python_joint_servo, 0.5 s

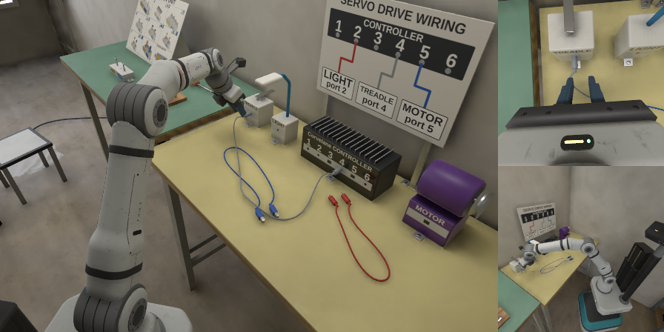R joints 4 31 73 -19 53 41, 752 -106 87, 38 -28 -88, -60 -80 -1, 27. Torso joints 264. Base. Camera -245 -354 681, 76 17 -63, 20 -98 -1
arm.servo_j([0.072, 0.544, 1.272, -0.324, 0.923, 0.724])
arm.gripper.move(0.027)
torso.move(0.264)
base.move(0.000, 0.000, 0.000)

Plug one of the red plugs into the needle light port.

arm.servo_j([0.235, 0.302, 1.608, -0.065, 0.893, 0.194])
arm.gripper.move(0.032)
